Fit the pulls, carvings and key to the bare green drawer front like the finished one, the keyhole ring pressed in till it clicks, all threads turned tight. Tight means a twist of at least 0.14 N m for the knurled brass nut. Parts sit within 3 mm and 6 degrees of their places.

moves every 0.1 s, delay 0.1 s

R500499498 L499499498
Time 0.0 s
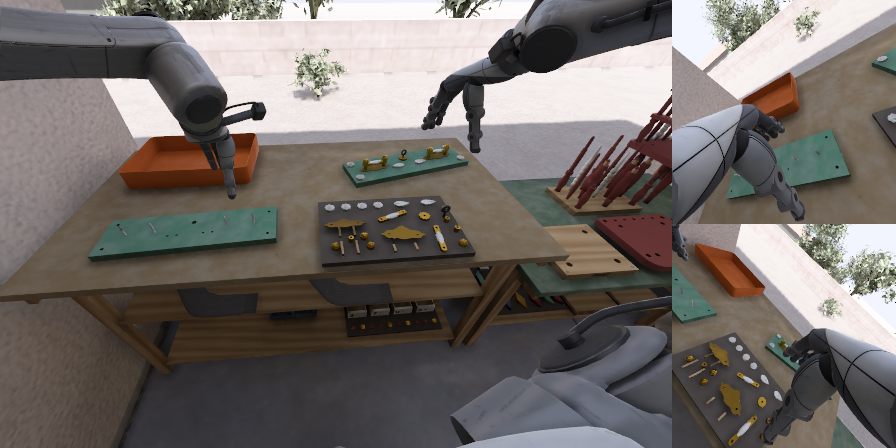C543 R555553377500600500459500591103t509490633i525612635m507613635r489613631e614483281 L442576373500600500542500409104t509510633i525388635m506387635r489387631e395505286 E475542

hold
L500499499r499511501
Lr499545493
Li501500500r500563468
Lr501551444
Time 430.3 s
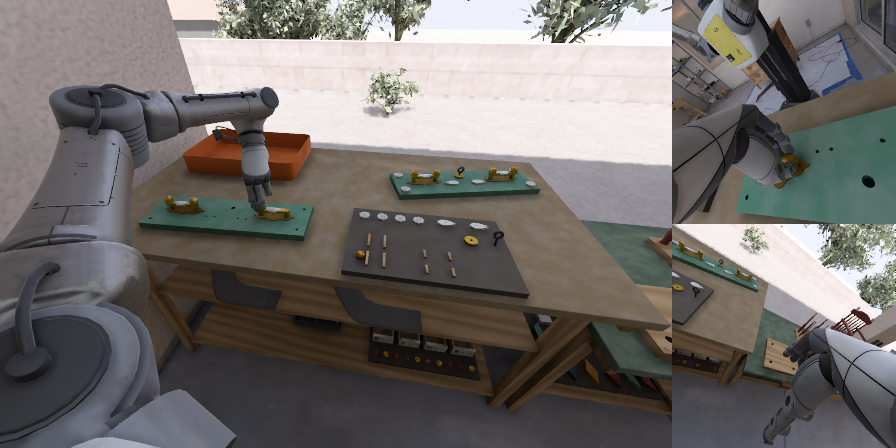C539 R652554270500600500549500587103t509490633i525612635m507613635r489613631e609484166 L445602402500600500473500596011t516464634i526436635m506436635r489454560e411533350 E529539

Lt499485495
Lt499486495
L500498498500496500500t499493498i499504499m500502499
L500497498500491500500t500500501i500499500m500499500
L500497498500482500500t500501500
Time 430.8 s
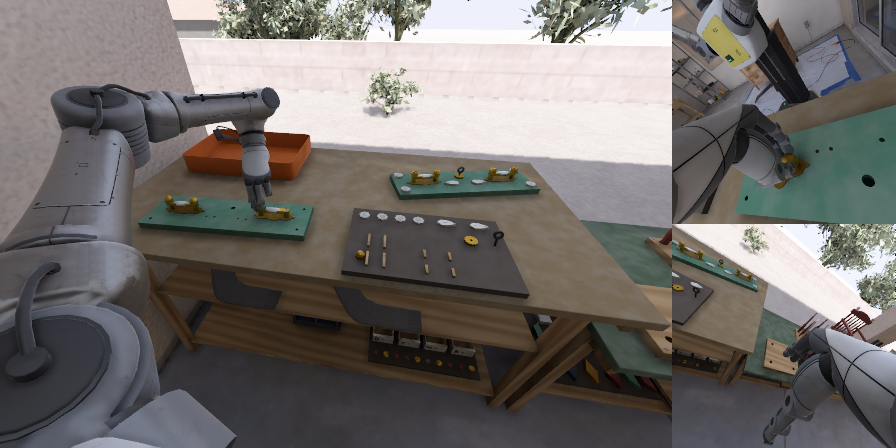C539 R652554270500600500549500587103t509490633i525612635m507613635r489613631e610485166 L445602402500600500469500595013t516465634i526436636m506436635r489454560e410533349 E529539

L500497498500473500500i500499500m500499500
L500498499500462500500t500500499i500499500m500499500e478493486
L500499499500453499500i500498500m500498500
L500499499501449499500t500503500i500496500m500496500
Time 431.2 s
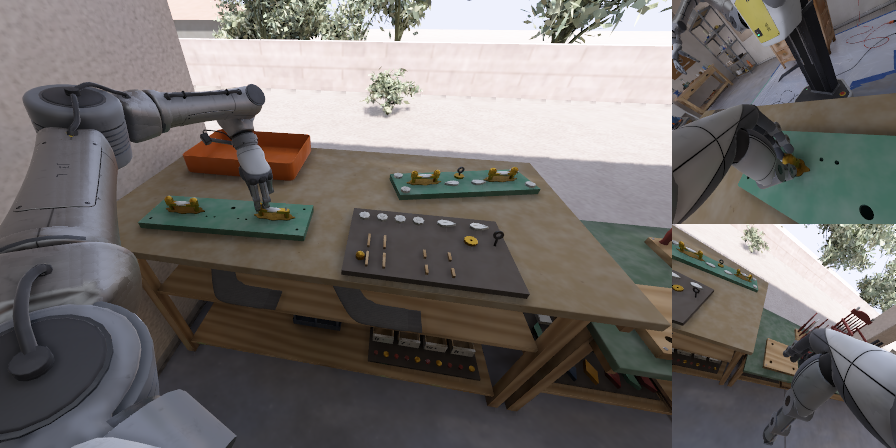C539 R652554270500600500549500587103t509490633i525612635m507613635r489613631e610485166 L445601402499600500430499572017t516467635i526434636m506434635r489454560e401530343 E529539

L499498499501447499500e463486469
L499498498501447499500t500502500r500501502
L500498498501447499500r500502505
L500499499501450499500t500499500r500503507
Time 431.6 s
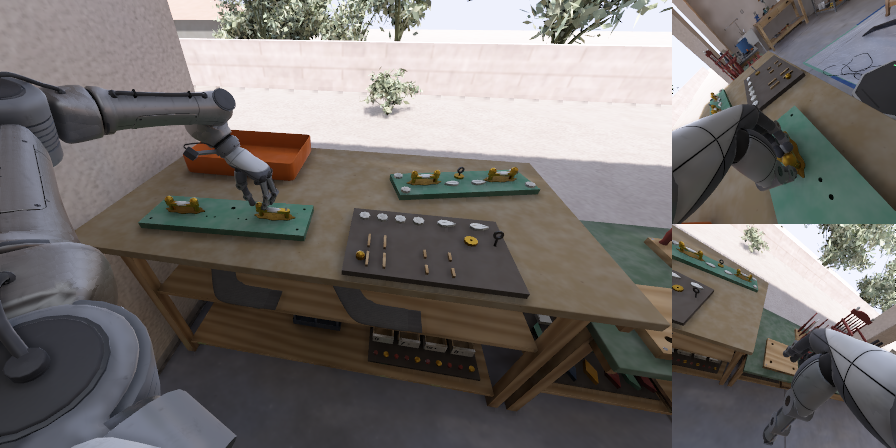C539 R652554270500600500549500587103t509490633i525612635m507613635r489613631e610485166 L445602402499600500400499502023t515469635i526431636m506431635r489454561e386524329 E529539

L500498499501456499500m501500500r500502507
L500499499501461500500r500500505
L500499499502463500500r500500504
L501498499502465499500
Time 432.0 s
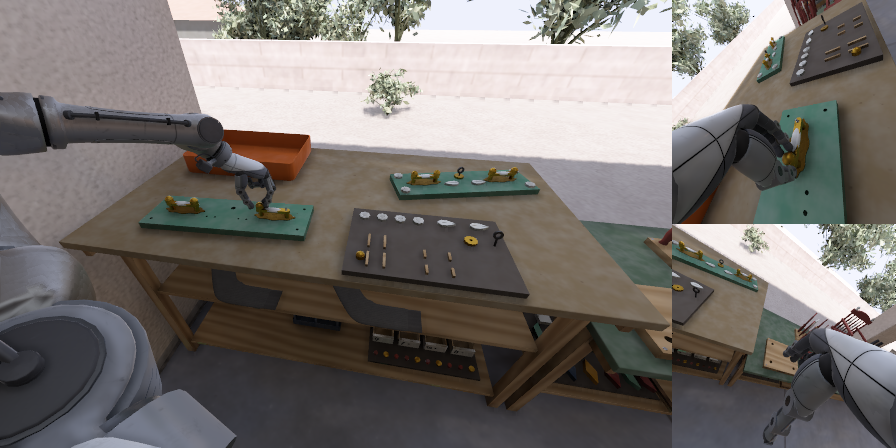C539 R652554270500600500549500587103t509490633i525612635m507613635r489613631e610485166 L445602403498600498419498442022t515469635i526431636m507431635r489456570e378523320 E529539

L502498498502465499500
L501499498502462500500
L501499499501459500500
L501499500501455499500
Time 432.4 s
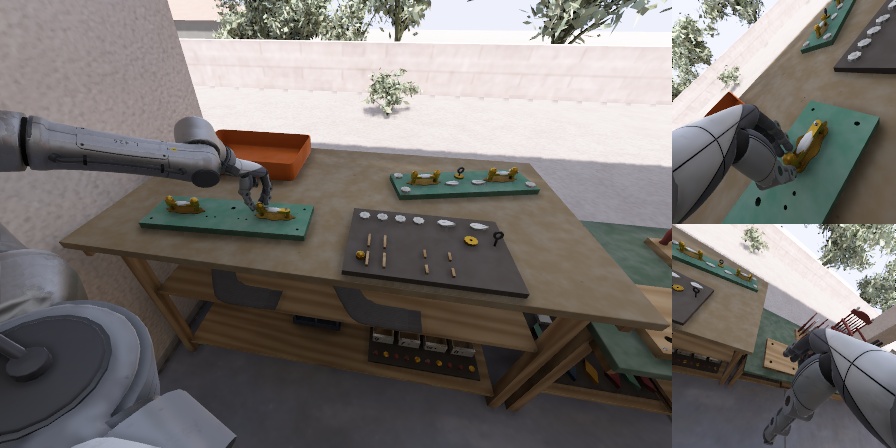C539 R652554270500600500549500587103t509490633i525612635m507613635r489613631e610485166 L445601402499600499461499408022t515468635i526431636m507431635r489457571e377523318 E529539

L501499499501451500500e516502522
L501498499501448501500
L501498500501447501500
L501499499500451501500
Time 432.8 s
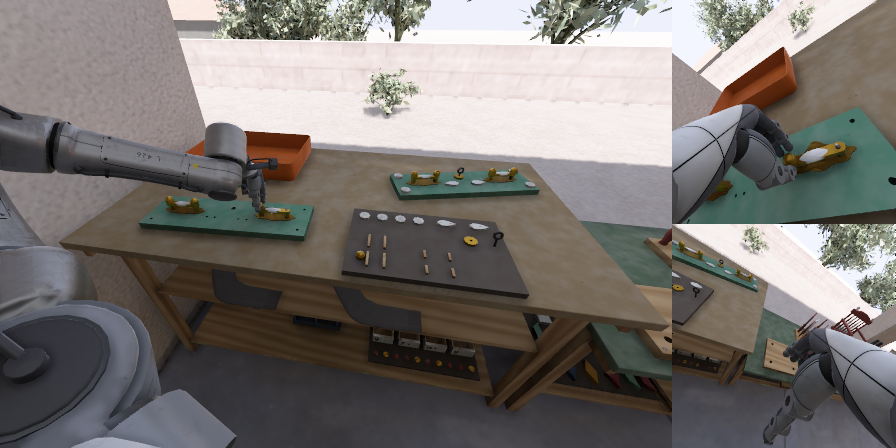C539 R652555270500600500549500587103t509490633i525612635m507613635r489613631e610485167 L445602402501600500532500405022t515468635i526431636m507431635r489457571e385525329 E529539

L501499499500458501500e532501530
L500499499500466501500
L500499498499476501500
L500500498499484501500
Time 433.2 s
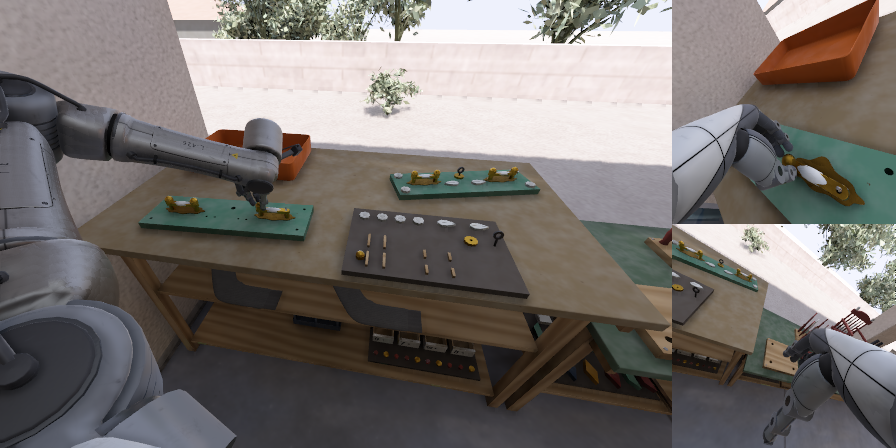C539 R652554270500600500549500587103t509490633i525612635m507613635r489613631e610485166 L445601402501600501579500438022t515468635i526431636m507431635r489457571e394525338 E529539

L500500499499489501500
L500500499499494501500
hold
L500500499500499500500
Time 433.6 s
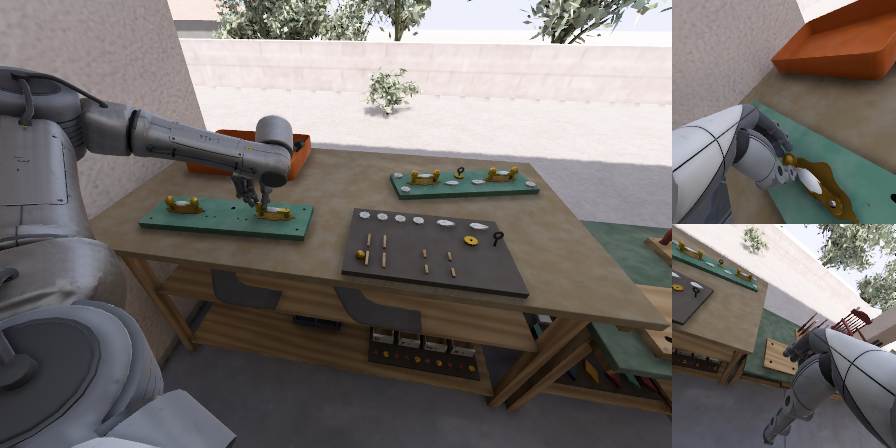C539 R652554270500600500549500587103t509490633i525612635m507613635r489613631e610485166 L445602402500600500586500450022t515468635i526431636m507431635r489457571e397526340 E529539

hold
hold
Lt501496500i500504500m500503500
Lt501494500i500506500m500505500
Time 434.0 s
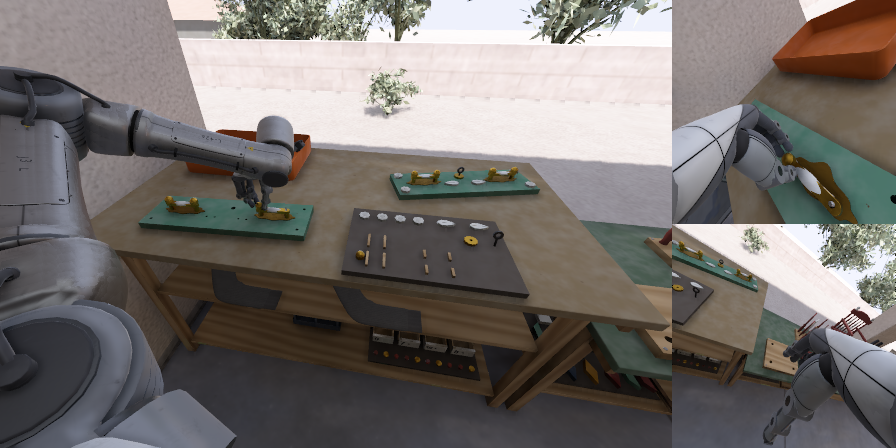C539 R652554270500600500549500587103t509490633i525612635m507613635r489613631e610485166 L445602402500600500587500450020t516468635i526432636m507431635r489457571e397526340 E529539

Lt501494500i500506500m500505500
Lt500499500i500506500
Lt500496499i499503499
Lt501490497i499504498m499504498r500500499
Lt502485495i498506497m499506497r500500497
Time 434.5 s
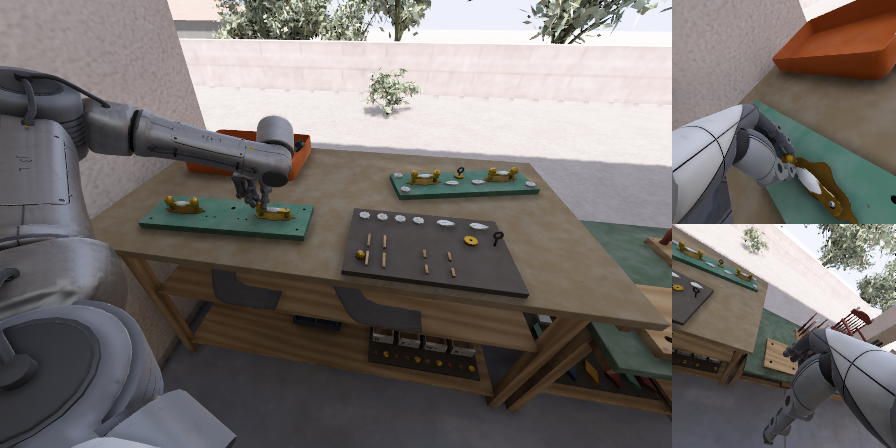C539 R652554270500600500549500587103t509490633i525612635m507613635r489613631e610485166 L445602402500600500587500450014t516465635i526437636m507435636r489457571e397526340 E529539

Lt502483495i499507498m499507497
Lt501484495i499507498m500507497r500500497
Lt501485495r500500497
L499498499500503500500t501485495i498508497r500500497
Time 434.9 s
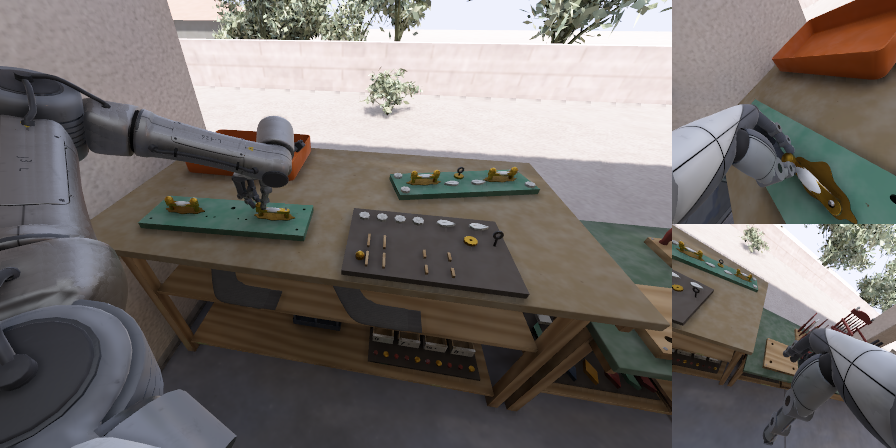C539 R652554270500600500549500587103t509490633i525612635m507613635r489613631e610485166 L445602402500600500587500450012t516464634i526437636m507435635r489457567e397526340 E529539

L499499499500508500500t501485495r500500497
L499499499500516500500t501485495r500499497
L499498499500526500500t501485495r500499497
L499499499500536499500t501485495r500499497
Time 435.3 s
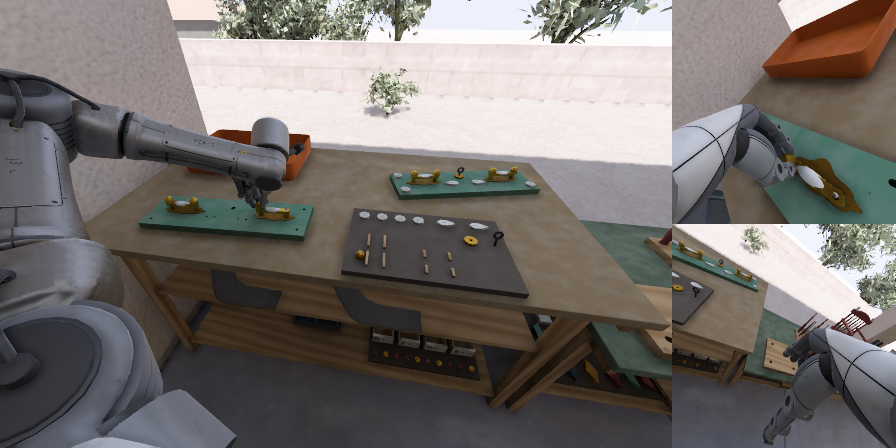C539 R652554270500600500549500587103t509490633i525612635m507613635r489613631e610485166 L445602402499600499573500431012t516464634i526437635m507435635r489456563e393526336 E529539

L499499499500545499500t501485495r500499498
L499498499500551499500t501485495r500499499
L499499499500554499500t501485495r500498499
L499499499501553499500t501485495
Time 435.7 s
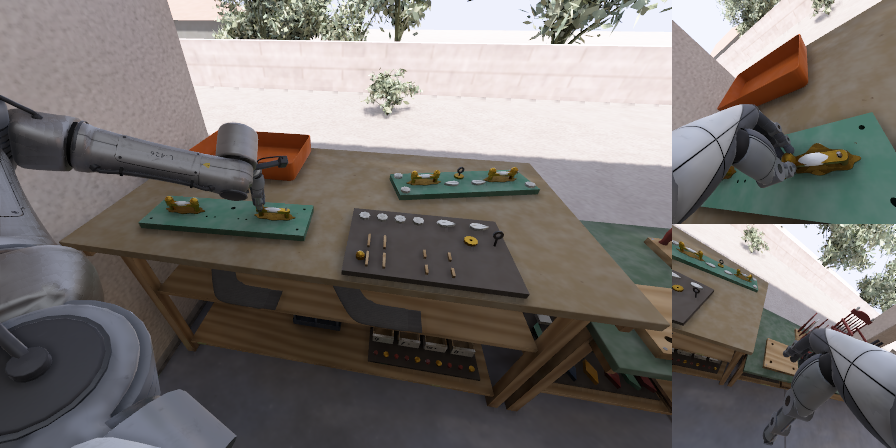C539 R652554270500600500549500587103t509490633i525612635m507613635r489613631e610485166 L445602402499600499509499400012t516464634i526437635m507436635r489454561e381525324 E529539

L499498499501548499500t501485496
L499499500500545499500t500485496
L499499500500541499500t500485495
L499499500500537499500t500485495
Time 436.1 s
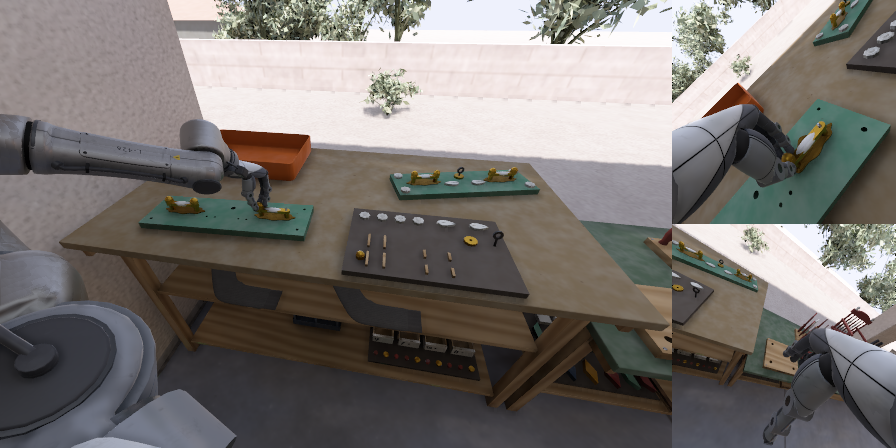C539 R652554270500600500549500587103t509490633i525612635m507613635r489613631e610485167 L445602402499600500445499416012t516464634i526437635m507436635r489453560e376523318 E529539

L499499500500536499500t500485495
L499499500500536499500t500485495e511496513
L500499500499537499500t500486495
L500499500499539500500t500486495
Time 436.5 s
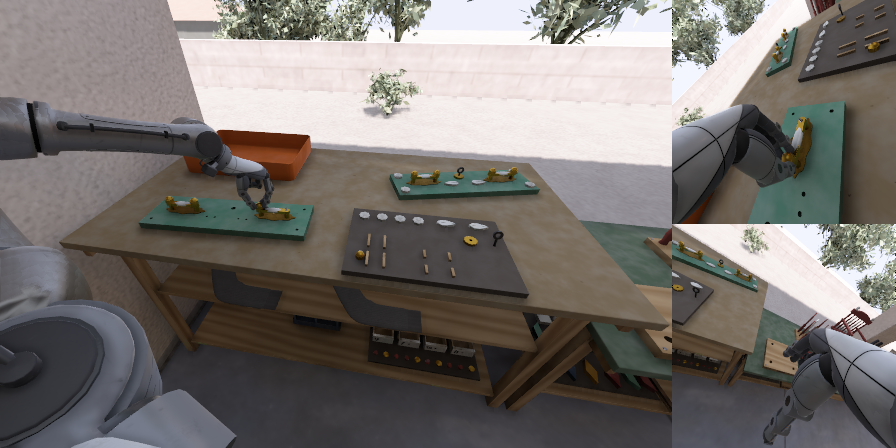C539 R652554270500600500549500587103t509490633i525612635m507613635r489613631e610485167 L445602402499600500410499456012t516463634i526436636m507436635r489453560e380522322 E529539

L501498499499545500500t500486495
L501498499500551499500t500486496
L501498499499554499500t500486496
L501498499499554500500t500486496
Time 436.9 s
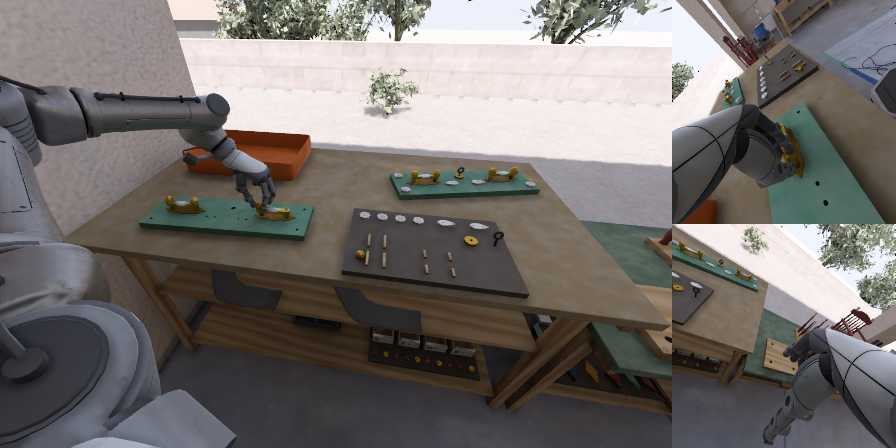C539 R652554270500600500549500587103t509490633i525612635m507613635r489613631e610485166 L445602402500600501403500525012t516463634i526436636m507435635r489453560e391527335 E529539

L501498499499554500500t500486495
L501498499499552500500t500486495
L501498498499546501500t500486495
L501498498500538501500t499486496e531504519
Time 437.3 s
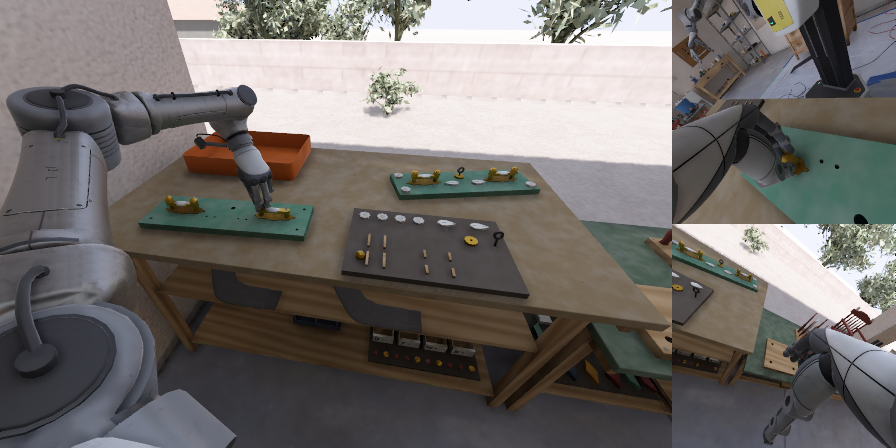C539 R652554270500600500549500587103t509490633i525612635m507613635r489613631e610484166 L445602402501600500446500584012t516464634i526437635m507436635r489453560e405533347 E529539

L501498498500528501500t499486496
L501498498500518501500t499485496m500506498
L501498499499509501500t499485496m500505498
Lt499484495
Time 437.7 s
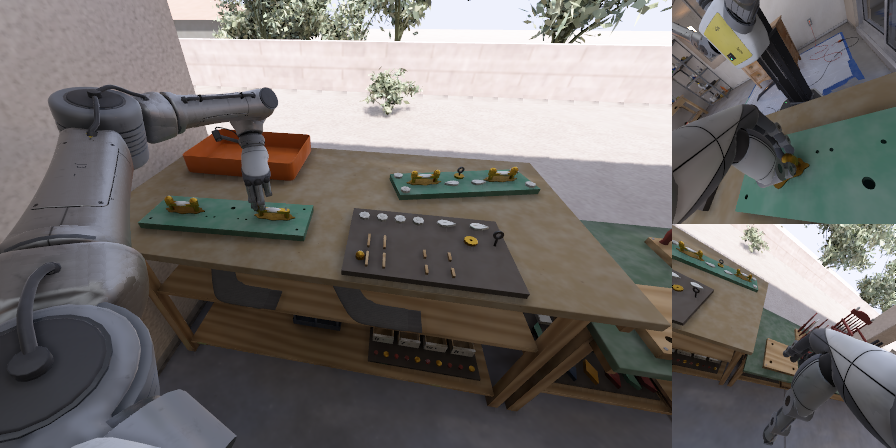C539 R652554270500600500549500587103t509490633i525612635m507613635r489613631e610484166 L445602402500600500473500596012t516464635i526437635m507436635r489453560e411533350 E529539

L500498498500500500500t499485495
Lt499485495
Lt499485495
L500498498500499500500t499489497i499505498m500504498
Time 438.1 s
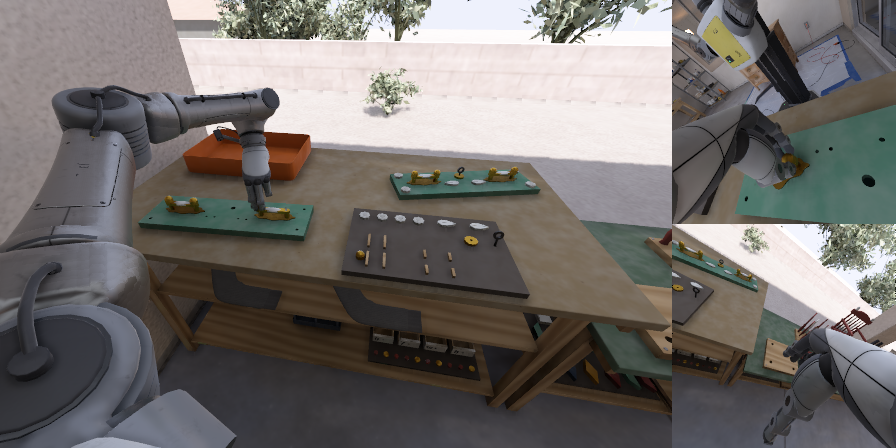C539 R652554270500600500549500587103t509490633i525612635m507613635r489613631e610485166 L445602402500600500473500596012t516464634i526437635m507436635r489453560e411533350 E529539

L500497498500494500500t500497499i500501499m500501499
L500496499500487500500t500501500i500499500m500499500
L500497499500477500500e490495493
L500498498500468500500i500499500m500499500
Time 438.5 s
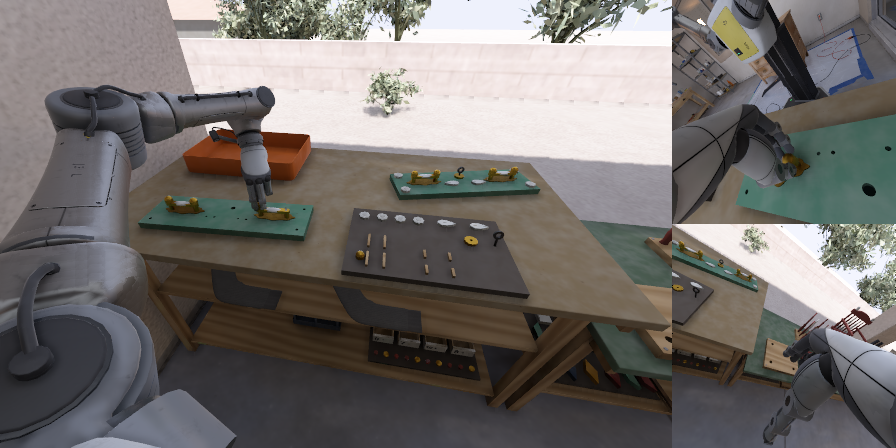C539 R652554270500600500549500587103t509490633i525612635m507613635r489613631e610485166 L445602402500600500455500589015t516466635i526436635m507435635r489453560e408532348 E529539

L500498499501458500500t500501500m500499500
L500499499501451500500t500503500i500497500m500497500
L499499498500448499500t499504499i499495500m500496500e463487470
L499499498500447499500t500503500i500496500m500497500
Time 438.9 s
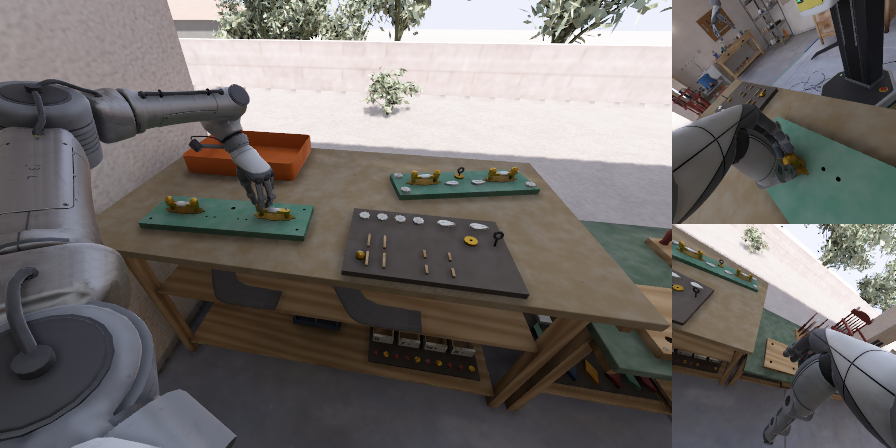C539 R652554270500600500549500587103t509490633i525612635m507613635r489613631e610485166 L445602402499600500409499540021t515469635i526432635m507432635r489453560e395528338 E529539

L499498499501447499500t500501500i500498500r500502505
L499499499501448500500t500499500
L499499499501454500500t500498500r500501506
L500499498502459499500r500501506
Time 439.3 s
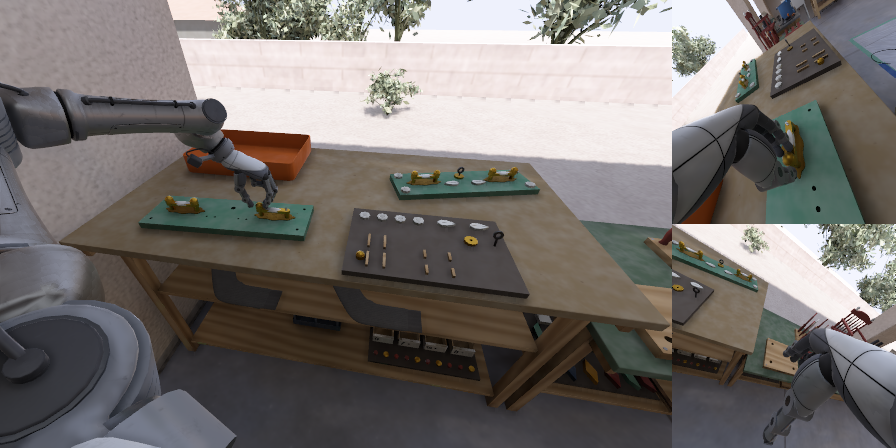C539 R652554270500600500549500587103t509490633i525612635m507613635r489613631e610485166 L445601403498600499405498467023t515469634i526430635m507430635r489455566e382523325 E529539

L501499498502462499500r500501505
L501499498502465500500
L501499499501466500500
L501499499501464500500r500500501
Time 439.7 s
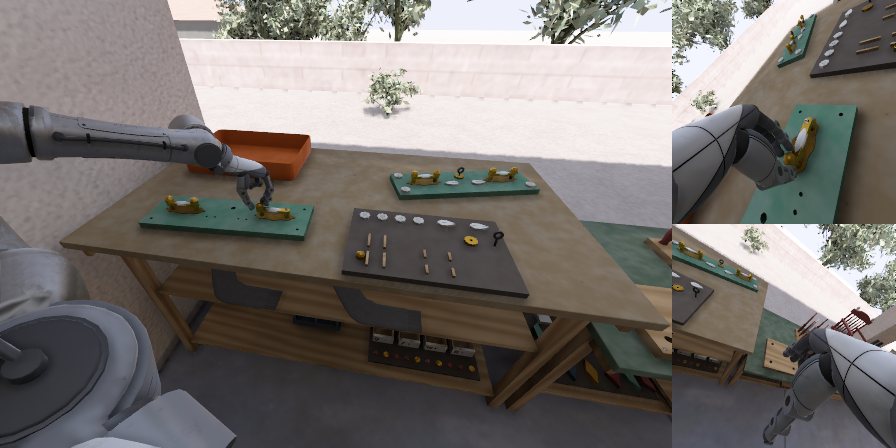C539 R652554270500600500549500587103t509490633i525612635m507613635r489613631e610485166 L445601402499600499436498424022t515469635i526430635m507430635r489456571e377523318 E529539

L501499499502460500500
L501499499502457500500
L501499499501453500500e512501517
L501499499501449500500
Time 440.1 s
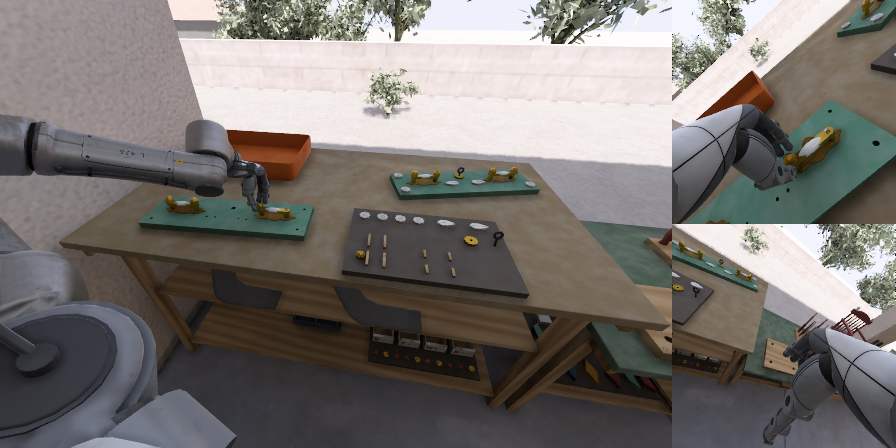C539 R652554270500600500549500587103t509490633i525612635m507613635r489613631e610485166 L445601402500600499494499400022t515469635i526430635m507430635r489456571e379524321 E529539

L501499500501448500500
L500500499500449501500
L500499499500454501500
L501499499500461502500e530501528
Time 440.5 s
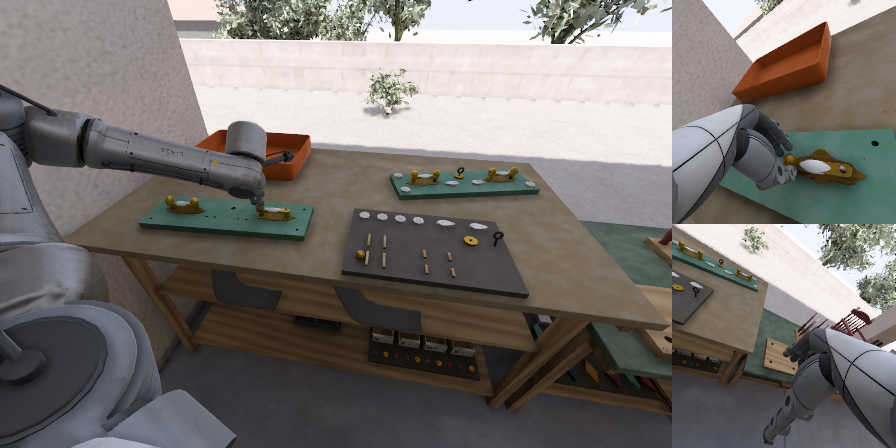C539 R652554270500600500549500587103t509490633i525612635m507613635r489613631e610485166 L445601403501600501562500422022t515469635i526430635m507430635r489456571e389525333 E529539

L500500498499471502500
L500500498499480501500
L500500499499487501500
L500500499499492501500
